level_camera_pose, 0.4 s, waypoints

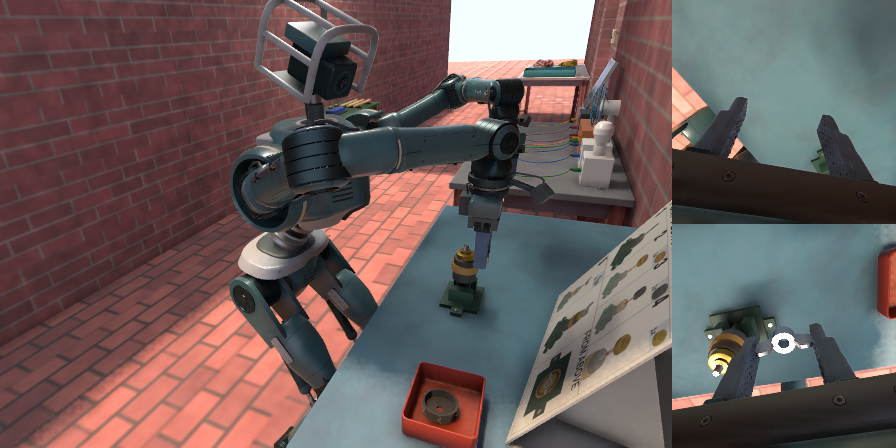R 244 377 672, 0 100 0, -42 0 -91, 49. L 392 356 1025, 0 100 -1, 34 -1 -94, 69. Base. Camera 544, -2 41 91, 100 5 0
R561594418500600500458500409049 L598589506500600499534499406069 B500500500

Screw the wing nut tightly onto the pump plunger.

R561594440500600501456501410040
